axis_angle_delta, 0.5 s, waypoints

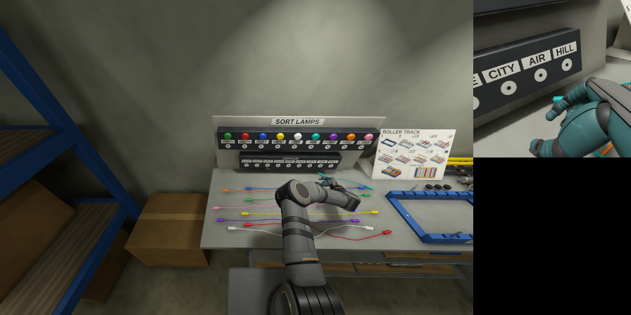R 576 -283 78, 64 50 -59, 61 -79 0, 16, tips 12 19 104, 13 60 105, 6 37 62. Base. Head 0 42. Camera 24 158 737, 75 0 -66, 0 -100 0

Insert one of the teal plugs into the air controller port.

position: 0.0 0.0 0.0; rotation: -0.71 0.12 -0.69 0.1; gripper: 1.6; thumb: -0.1 0.0 0.0; index: 0.0 0.0 0.0; middle: 0.0 0.0 0.0
base: -0.1 -7.4 0.0
